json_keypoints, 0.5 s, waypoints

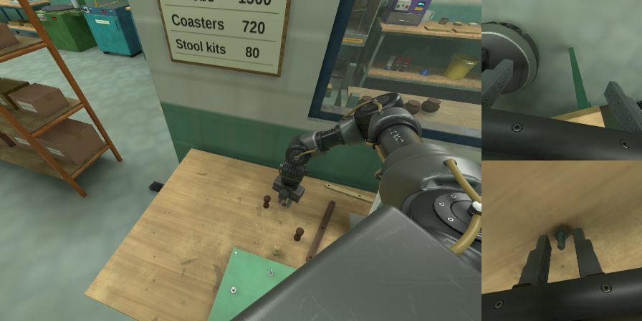R 421 -442 25, 0 0 -100, -93 -36 0, 28. L 330 450 163, 0 0 -100, 99 13 0, 110. Base. Camera 118 -42 767, 59 -36 -72, -52 -85 0
{"right": {"points": [420.6, -441.9, 145.3, 443.3, -433.5, 25.3, 398.5, -450.9, 25.3]}, "left": {"points": [330.2, 449.4, 282.7, 394.6, 457.9, 162.6, 265.6, 441.6, 162.7]}, "base": [0.0, 0.0, 0.000]}

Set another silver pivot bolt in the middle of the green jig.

{"right": {"points": [421.5, -442.2, 145.3, 431.0, -438.9, 25.3, 412.4, -446.1, 25.3]}, "left": {"points": [330.3, 449.5, 282.5, 394.7, 458.0, 162.5, 265.7, 441.7, 162.6]}, "base": [0.1, 0.0, 0.000]}
